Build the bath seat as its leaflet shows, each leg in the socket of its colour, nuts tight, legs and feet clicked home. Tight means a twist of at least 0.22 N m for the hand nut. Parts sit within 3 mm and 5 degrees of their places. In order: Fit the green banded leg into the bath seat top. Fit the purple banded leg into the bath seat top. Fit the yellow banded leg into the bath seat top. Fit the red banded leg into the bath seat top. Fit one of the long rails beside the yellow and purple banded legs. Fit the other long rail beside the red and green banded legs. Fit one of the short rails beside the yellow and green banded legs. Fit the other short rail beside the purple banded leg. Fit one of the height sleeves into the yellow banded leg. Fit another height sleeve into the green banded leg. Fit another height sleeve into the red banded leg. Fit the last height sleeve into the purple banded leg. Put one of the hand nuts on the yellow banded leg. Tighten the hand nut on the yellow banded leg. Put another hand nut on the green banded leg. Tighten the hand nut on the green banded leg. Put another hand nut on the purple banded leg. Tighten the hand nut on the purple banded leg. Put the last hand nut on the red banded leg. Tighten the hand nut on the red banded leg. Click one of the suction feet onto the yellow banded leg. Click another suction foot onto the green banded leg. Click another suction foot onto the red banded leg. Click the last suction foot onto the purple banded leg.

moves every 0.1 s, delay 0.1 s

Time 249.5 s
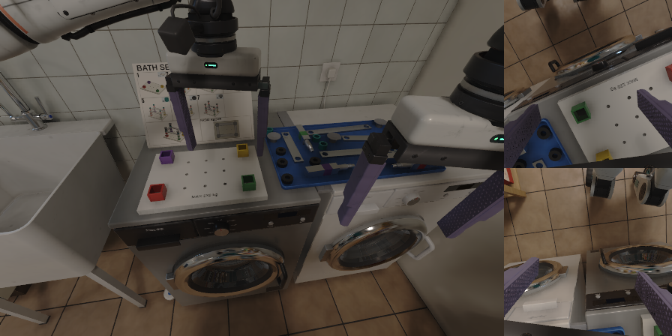C542 R553562289500600500401500513128e620506257 L489559330500600501401500513128e421509302 E508542

hold
R500497500 L500497500
R500490500e500491500 L500490500e500491500
R500482500e500482500 L500482500e500482500
R500477500e500478500 L500477500e500477500
R500477500e500478500 L500477500e500478500
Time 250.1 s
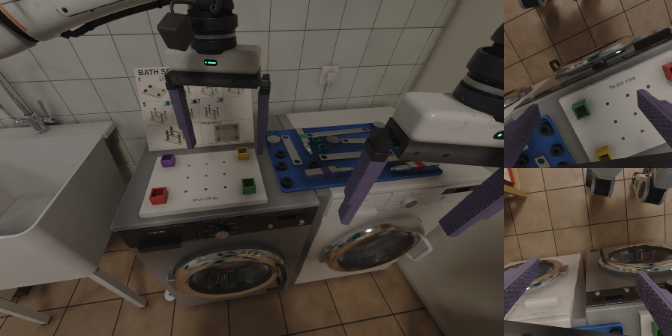C542 R553561289500600500401500513128e620506257 L489558330500600501401500513128e421509302 E508542

R500479500e500479500 L500479500e500479500
R500486500e500482500 L500486500e499483500
R500494500 L500494500
R500499500
hold
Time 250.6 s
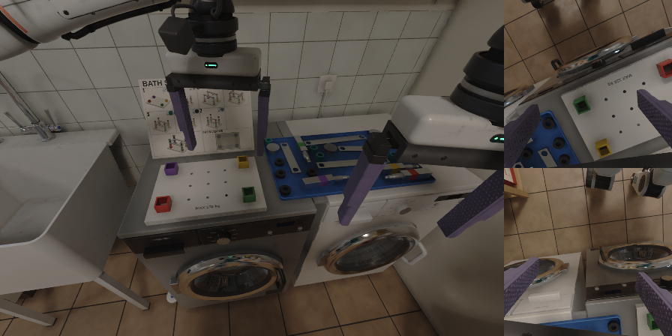C542 R553562289500600500401500513128e620506257 L489559330500600501401499513128e421509302 E508542

hold
hold
E497500
E481498
E451495
E417492
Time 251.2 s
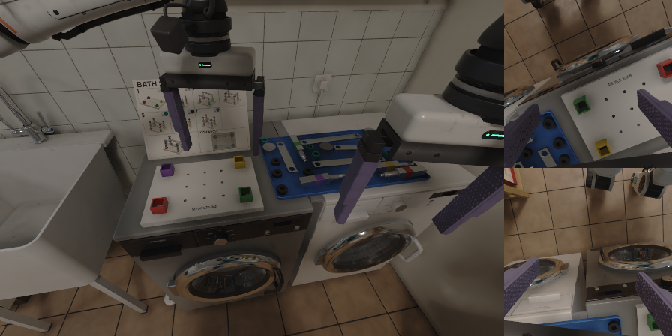C542 R548562293500600500400500505128e618506266 L481559329500600501400500506128e416509296 E503542

E388489
E371488
E368487
E380489
E405491
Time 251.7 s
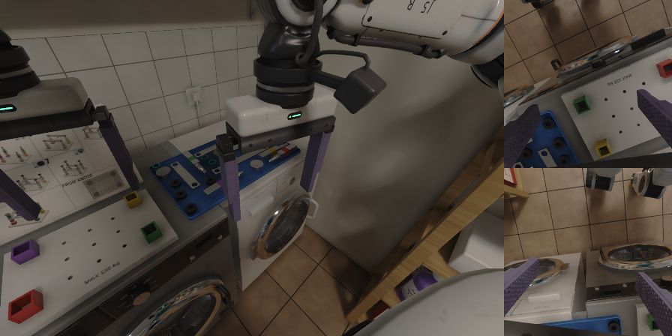C538 R501563307500600500417500444128e572507328 L426560295499600500417500444128e394511229 E466538

E441494
hold
hold
hold
hold
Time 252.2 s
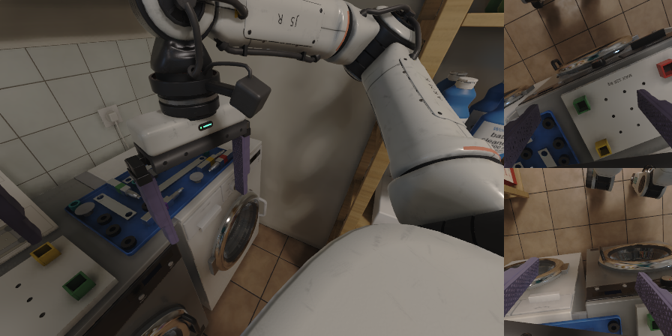C537 R485563305500600500431500428128e550508340 L414561278499600500430500428128e396511207 E454537

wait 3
B508500503
B523500508
B539500513
B548501517
B550501518
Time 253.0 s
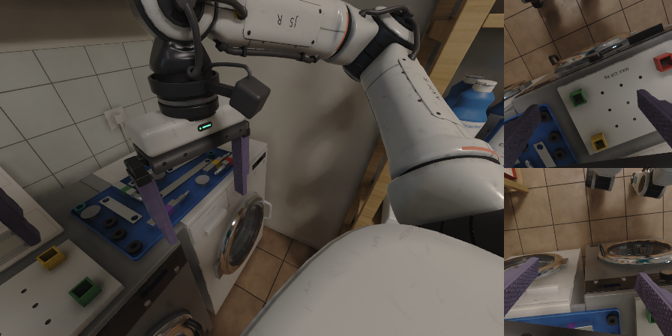C537 R485563305500600500431500428128e547508342 L414561278499600500430499428128e394511208 E454537

B544501515
B532500511
L502499499 B515500505
B502500505
B497500513
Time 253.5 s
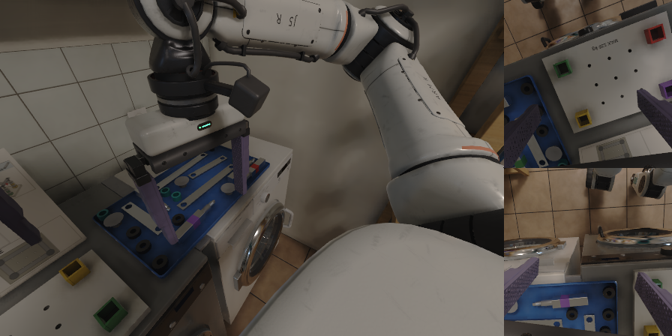C537 R485564305500600500431500428128e551508339 L414561278500600500430500428128e397511206 E454537

B498500524
L498501500 B500500535
B501500545
R499500499 L499500499 B501500554
B500500561
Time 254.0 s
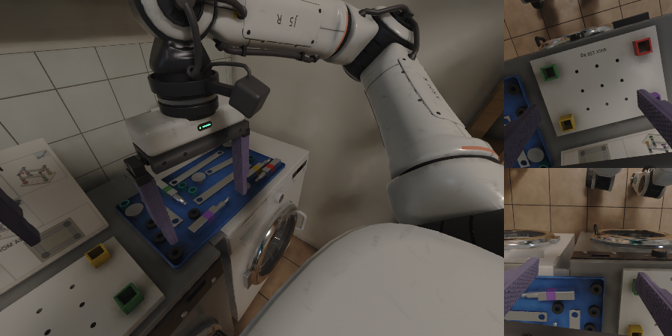C537 R485563305500600500431500428128e547508340 L414561277499600500430499428128e396511204 E454537

B500500567
L500500499 B500500572
B501500576
B500500578
B500500578
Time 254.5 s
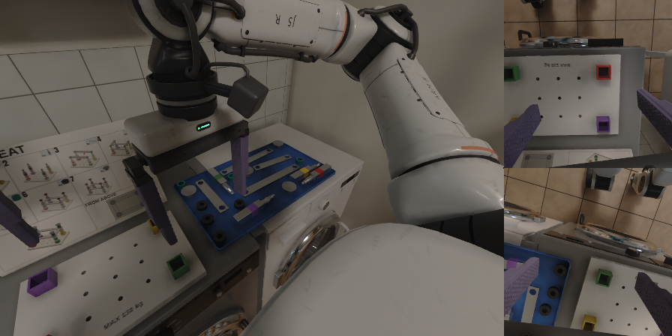C537 R484563305500600500431500428128e546508341 L414561277499600500430500428128e396511203 E454537

B500500577
B500500574
B500500569
B500500562
B500500555
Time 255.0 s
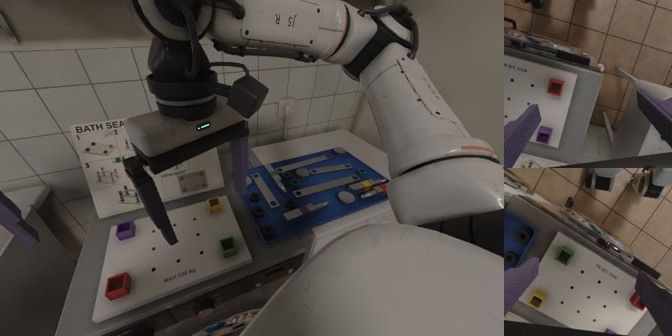C537 R485563305500600500431500428128e547508340 L414561277499600500430500428128e396511204 E454537

B500500547
B500500538
L501500501 B500500528
B500500517
R501500501 L501500501
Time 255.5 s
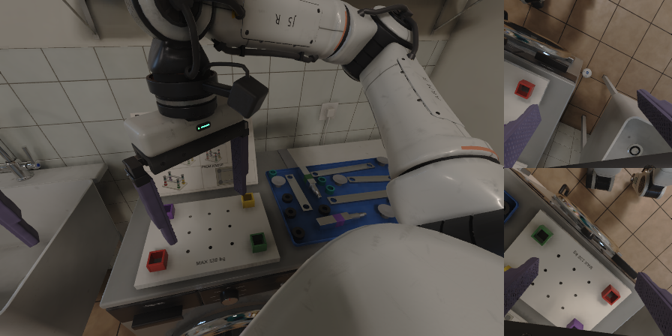C537 R485563305500600500431500428128e550508340 L414561277499600500430500428128e396511206 E454537

L500500501
hold
L500500500
hold
hold
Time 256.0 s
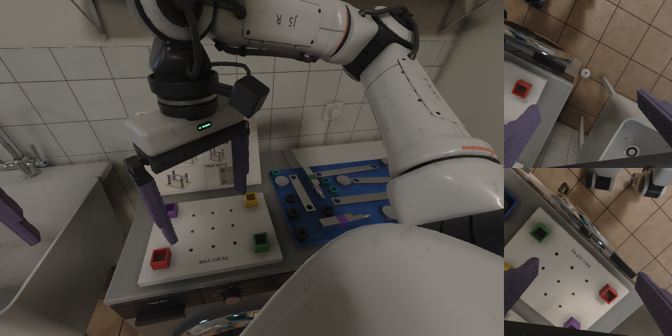C537 R485563305500600500431500428128e550508340 L414561278499600500430500428128e396511207 E454537

R501500502500500500460 L499500498500499500500
R508500510501501501460 L495500488500496500500
R516499519501502501460 L491500477500492500500
R524500528502503502500 L489500468500488500500
R529502536503505503500 L487500463500484500500
R531505539504506503460e546520495 L487500463499482500500
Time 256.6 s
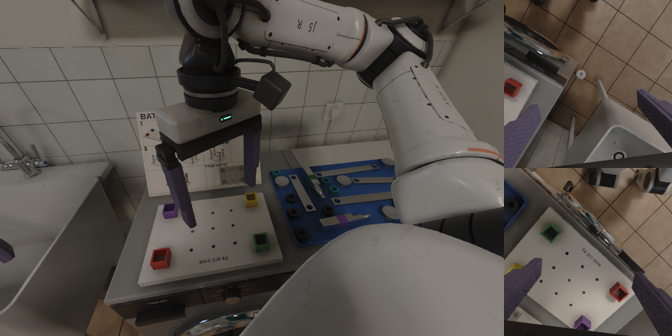C537 R493564315497600502428499431099e565515340 L410561267499600500441500419128e392512193 E454537

R532507540505506503460 L487500464499482500500
R532508541505507503467 L487500465499483499500
R532510541506507503500 L488500467499486499500e499503466
R531512541507508504500 L490500472499490500500
R532513541507508504500 L493500478500493500500
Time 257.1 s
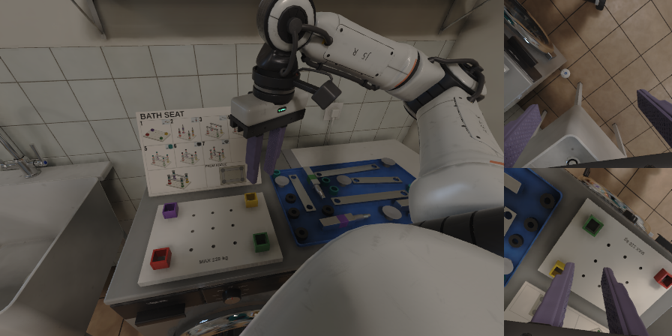C537 R510568337491599512420499440036e589529334 L403561248500600500469500405128e390514175 E454537

R532514541507508503500 L496500488500496500500
R531515541507509503500 L498500496
R530517541507509503500
R531519540508509503500
R531520540508509503500e521520476
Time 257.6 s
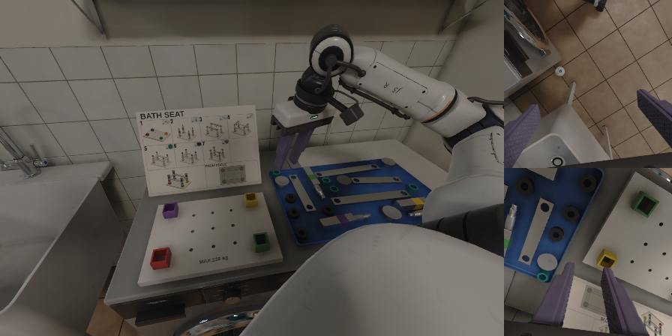C537 R527577359487596525411500454036e605541321 L401561243500600500474500404128e391515172 E454537

R530521539508509503500
R529522538508509503500
R529524538508508502500
R528526537507507502500e510511483
R527529536507507502500
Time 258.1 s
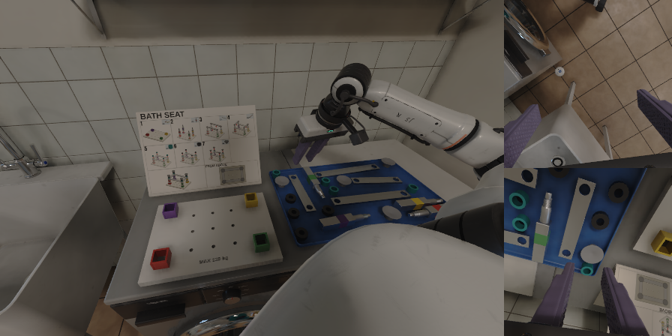C537 R544589380487591540405500468036e612549311 L401561243500600500473500404128e390515172 E454537

R526531534507507502500
R525532531506507501500
R521531527505505501500e502503496
R517529522504504501500e501503498
R512524517503503501500e500501500
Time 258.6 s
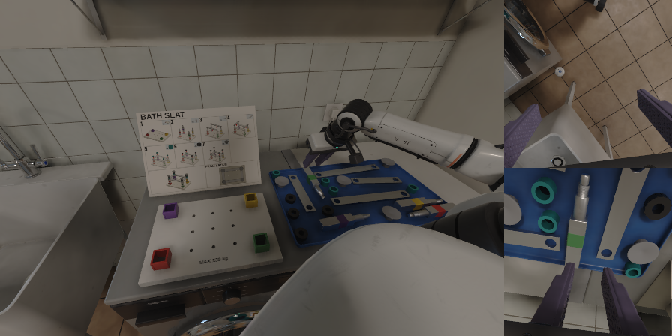C537 R558608397490586550402500480036e614550307 L401561243500600500473500404128e390515172 E454537

R507518511503502501500e499501501
R503509506
R501503502
hold
hold
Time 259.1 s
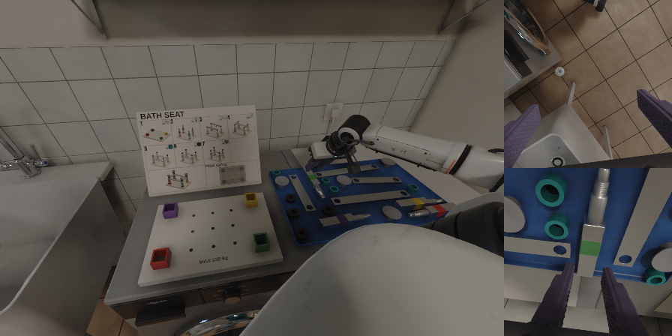C537 R560613400490585552402500482036e614551307 L401561243499600500473500404128e390515172 E454537

R501511499
R501522499
R501524499500501500500
R500521500
R500516500
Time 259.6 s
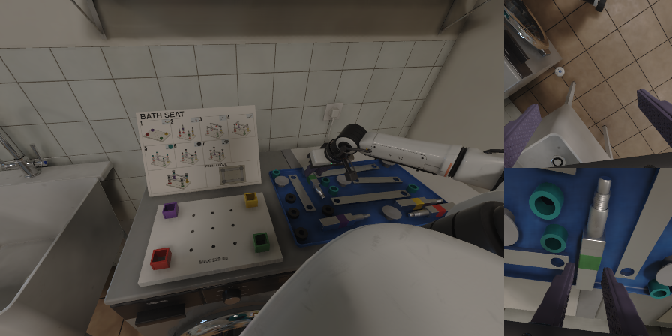C537 R561621400491585552402500483036e614550308 L401561243499600500473500404128e390515172 E454537

R500510500
R500506500
R500504500e499494503
Re499494503
hold
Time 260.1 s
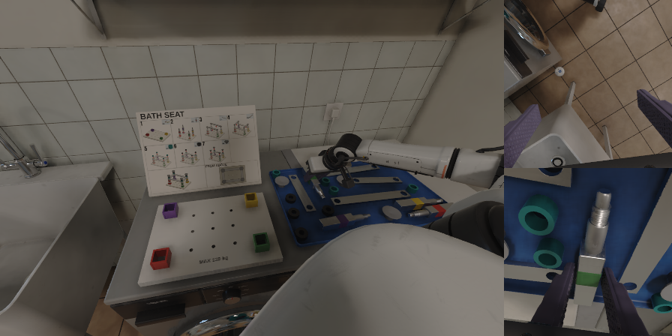C537 R561626400491585552402500483036e613548309 L401561243499600500473500404128e390515172 E454537

hold
hold
R500500500500500500464
hold
hold
hold
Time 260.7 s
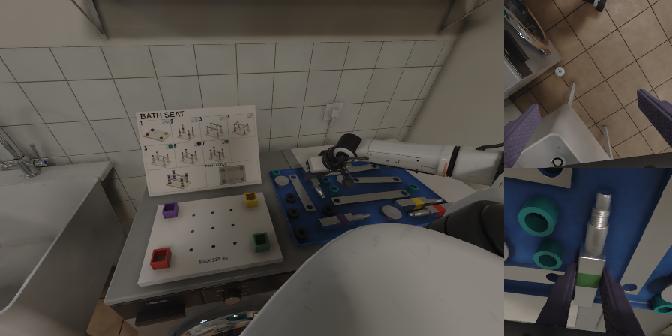C537 R561626400491585552402500483028e613547309 L401561243499600500473500404128e391515172 E454537

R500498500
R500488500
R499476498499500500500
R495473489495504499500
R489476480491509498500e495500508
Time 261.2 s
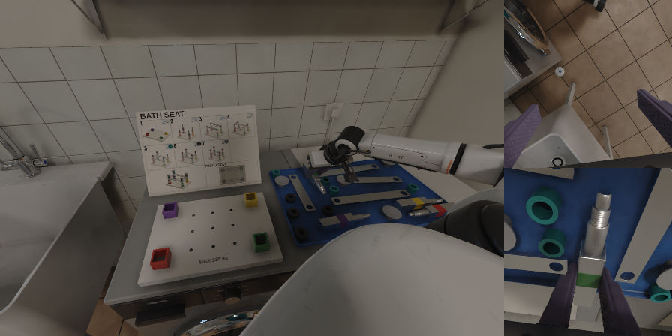C537 R560618398492586550401500485028e614547308 L401561243499600500473500404128e390515172 E454537

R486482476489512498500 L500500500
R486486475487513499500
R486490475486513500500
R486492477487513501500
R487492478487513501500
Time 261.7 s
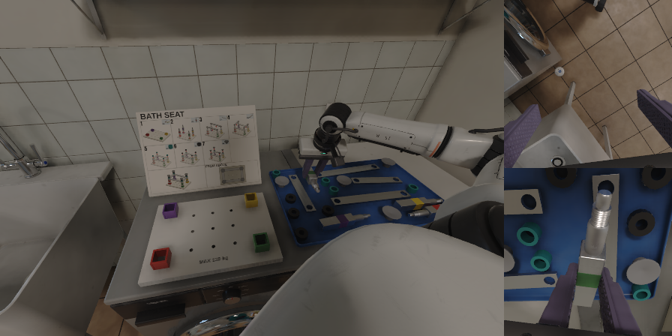C537 R552610385502596529400500509029e608544317 L401561243499600500473500404128e390515172 E454537

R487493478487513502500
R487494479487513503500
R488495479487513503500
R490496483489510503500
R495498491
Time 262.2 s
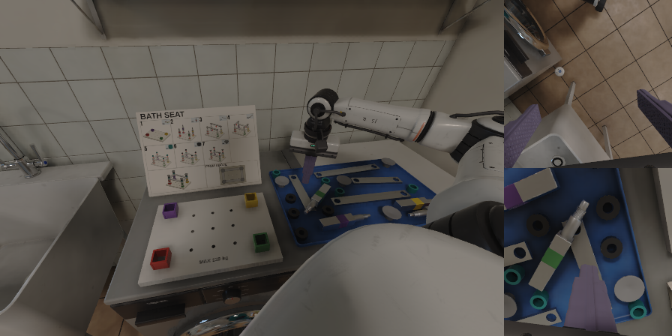C537 R546607374502600506405500531000e603541323 L401561243499600500473500404128e391515172 E454537

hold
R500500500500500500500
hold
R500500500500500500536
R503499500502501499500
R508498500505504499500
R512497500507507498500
